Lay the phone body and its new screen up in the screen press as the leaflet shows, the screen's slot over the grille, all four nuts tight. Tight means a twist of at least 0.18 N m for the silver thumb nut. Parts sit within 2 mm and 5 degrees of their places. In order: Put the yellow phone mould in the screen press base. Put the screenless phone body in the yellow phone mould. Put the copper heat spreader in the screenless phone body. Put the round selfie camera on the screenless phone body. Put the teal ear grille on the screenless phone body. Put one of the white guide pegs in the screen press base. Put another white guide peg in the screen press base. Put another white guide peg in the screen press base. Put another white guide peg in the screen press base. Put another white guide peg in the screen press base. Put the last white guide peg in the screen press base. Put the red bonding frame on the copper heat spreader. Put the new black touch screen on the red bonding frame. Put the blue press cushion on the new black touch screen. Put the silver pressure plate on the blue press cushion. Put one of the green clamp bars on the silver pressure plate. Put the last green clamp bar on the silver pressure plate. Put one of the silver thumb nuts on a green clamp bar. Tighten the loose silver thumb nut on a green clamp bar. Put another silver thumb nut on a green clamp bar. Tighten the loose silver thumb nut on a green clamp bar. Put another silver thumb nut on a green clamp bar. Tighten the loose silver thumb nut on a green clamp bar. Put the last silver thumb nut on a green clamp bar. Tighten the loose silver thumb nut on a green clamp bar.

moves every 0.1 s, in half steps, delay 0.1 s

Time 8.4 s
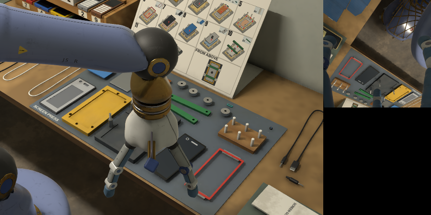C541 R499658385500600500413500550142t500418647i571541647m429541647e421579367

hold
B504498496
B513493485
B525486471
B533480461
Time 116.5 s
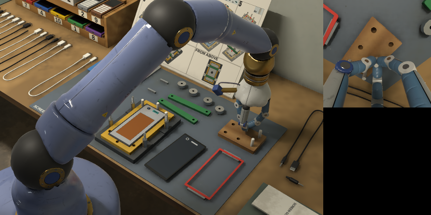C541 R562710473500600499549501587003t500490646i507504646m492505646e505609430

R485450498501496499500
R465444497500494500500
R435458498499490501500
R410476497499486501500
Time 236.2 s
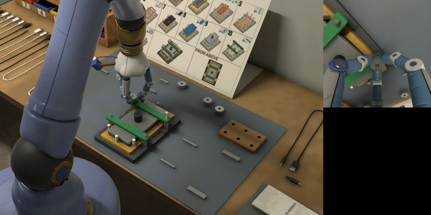C541 R486703494500600500542500591018t500483646i516508646m485509646e472589432

R500498500500606500500i474491484m525482481
R500500500500598500500
R500500500500586500500
R500498500500576500500i473492484m523480482
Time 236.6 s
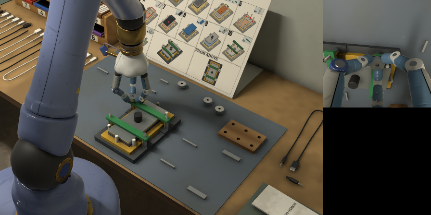C541 R486703494500600500593500537018t500483646i516507646m486510646e468589434

R499498501500568500500m521478482
R500498503500562497500i475489484m519477483
R501498501501554499500
R500498500500550500500
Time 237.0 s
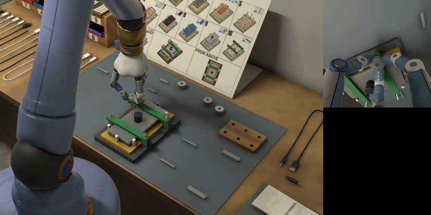C541 R486703494501600499599499487018t500483646i515509645m489512646e465588435

R501498501500546500500m518475483
R500500503500542500500
R500498503501538499500i474492485m516473483
R500498503500536500500
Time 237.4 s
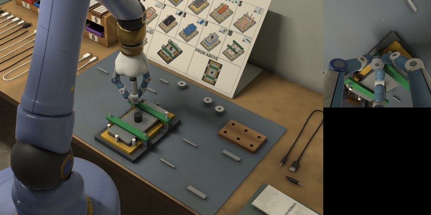C541 R486703494500600499591499459018t500482646i516507645m490513646e463588436

R500498503500532500500
R501500501500530500500i473494485m515471482
R500500500499528499500
R496498498499524499500t501522488i477497487m516468481
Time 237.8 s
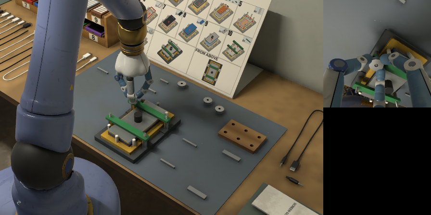C541 R487703494500600500579500438018t500482646i514506645m489514646e462588436

R494498497500516500500t501523487i478498488
hold
Rt501522488i479499489m515467481
hold
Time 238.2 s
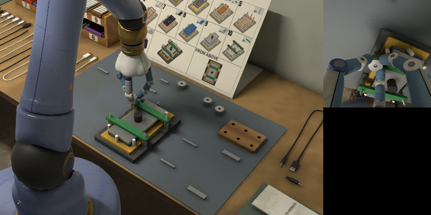C541 R487703494501600500569499428017t500482646i513505644m489514646e461588437

Rt501517492i485496492m514474486
Rt500506498i494500498m506493497
Rt500499500i500501500m499500500
Ri500501500m498500500
Rt500498500i500501500m497499500
Rt500498500i500501499m497499500
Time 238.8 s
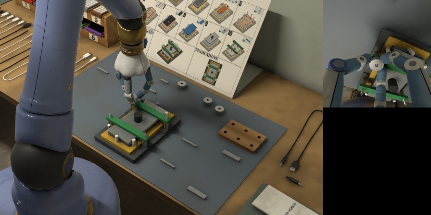C541 R487703494501600500569499427021t500481647i516506645m489517646e461588436

Rt500494500i503504500m493501500
Ri504506500m491499500
Ri505507500m493498500
Ri503504501
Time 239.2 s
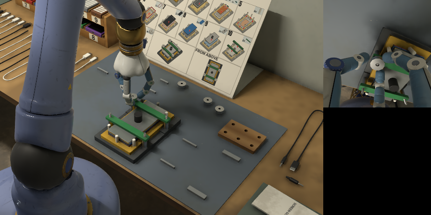C541 R486703494500600500569499428029t500477647i519508646m484516646e461588436

R500498500m498498500
R500488500i500500501
R500476500
R500472500
